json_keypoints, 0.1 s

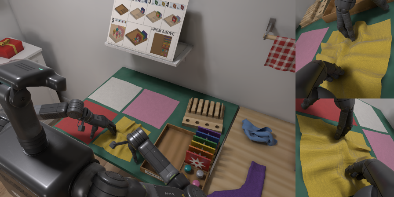R 369 -51 18, -4 -4 -100, 71 70 -6, 96, tips 15 -12 123, 21 106 124, 3 107 125, -13 107 121, -28 104 102. L 370 139 18, -4 5 -100, -70 71 7, 96, tips 15 12 123, 21 -106 124, 4 -107 125, -13 -106 121, -28 -104 103. Base. Camera -153 -475 956, 63 40 -67, 51 -86 -3
{"right": {"points": [373.6, -45.7, 137.5, 327.6, -91.7, 21.2, 409.6, -10.0, 14.2], "thumb": [14.7, -11.7, 123.2], "index": [21.2, 105.7, 124.2], "middle": [3.4, 106.7, 124.8], "ring": [-12.7, 107.1, 121.3], "little": [-28.3, 104.4, 102.2]}, "left": {"points": [375.3, 132.9, 138.0, 329.7, 180.5, 22.2, 410.8, 97.9, 14.4], "thumb": [14.6, 11.6, 123.2], "index": [20.9, -105.9, 123.9], "middle": [3.5, -106.7, 124.9], "ring": [-12.7, -106.5, 121.3], "little": [-27.8, -103.8, 102.5]}, "base": [0.0, 0.0, 0.000]}

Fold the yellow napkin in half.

{"right": {"points": [374.8, -53.3, 135.8, 327.9, -99.7, 20.1, 409.9, -18.8, 12.1], "thumb": [14.7, -11.8, 123.2], "index": [21.5, 105.1, 124.5], "middle": [2.4, 102.4, 125.7], "ring": [-12.6, 107.1, 121.3], "little": [-27.7, 104.1, 102.3]}, "left": {"points": [375.3, 139.2, 136.3, 329.1, 187.1, 20.8, 410.4, 104.8, 12.4], "thumb": [14.7, 11.5, 123.2], "index": [20.7, -105.9, 124.8], "middle": [2.6, -102.8, 125.9], "ring": [-12.7, -106.1, 121.3], "little": [-27.7, -103.7, 102.7]}, "base": [0.0, 0.1, 0.001]}
